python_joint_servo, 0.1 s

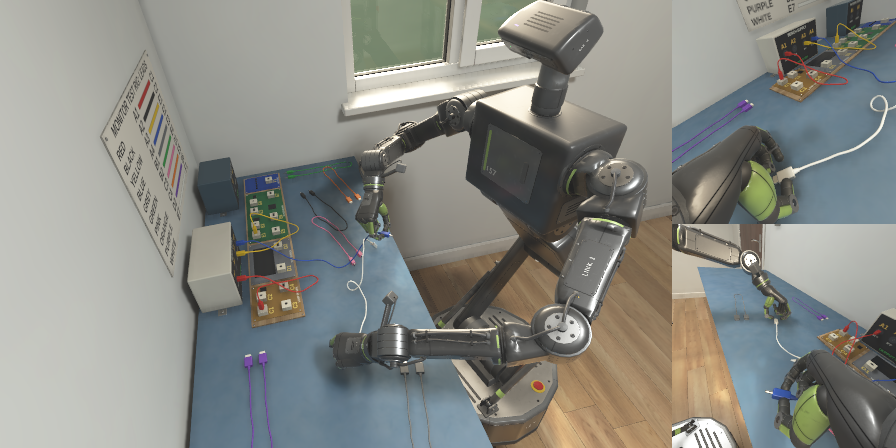R joints -1 54 -9 131 69 -64 20, 340 -173 93, -20 40 -90, 90 44 0, 1, tips 15 34 107, 19 56 110, 7 45 63, -10 43 56, -22 41 51. L joints 62 29 -77 66 92 -43 -7, 571 69 12, -21 -27 -94, -79 61 0, 13, tips 17 -27 107, 18 -67 108, 6 -43 74, -10 -40 66, -21 -39 60. Torso joints 426. Base. Camera 787 587 898, -28 -71 -65, -90 43 -9
right.servo_j([-0.018, 0.936, -0.162, 2.283, 1.213, -1.116, 0.348])
right.gripper.move(0.001)
right.move_thumb(0.015, 0.034, 0.107)
right.move_index(0.019, 0.056, 0.110)
right.move_middle(0.007, 0.045, 0.063)
right.move_ring(-0.010, 0.043, 0.056)
right.move_little(-0.022, 0.041, 0.051)
left.servo_j([1.082, 0.501, -1.343, 1.158, 1.605, -0.756, -0.114])
left.gripper.move(0.013)
left.move_thumb(0.017, -0.027, 0.107)
left.move_index(0.018, -0.067, 0.108)
left.move_middle(0.006, -0.043, 0.074)
left.move_ring(-0.010, -0.040, 0.066)
left.move_little(-0.021, -0.039, 0.060)
torso.move(0.426)
base.move(0.000, 0.000, 0.000)

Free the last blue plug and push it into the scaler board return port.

right.gripper.move(0.000)
right.move_thumb(0.016, 0.047, 0.101)
right.move_index(0.021, 0.042, 0.100)
right.move_little(-0.021, 0.041, 0.051)
left.servo_j([1.074, 0.497, -1.342, 1.149, 1.606, -0.752, -0.124])
left.move_thumb(0.017, -0.027, 0.106)
left.move_ring(-0.010, -0.040, 0.067)
left.move_little(-0.021, -0.039, 0.059)
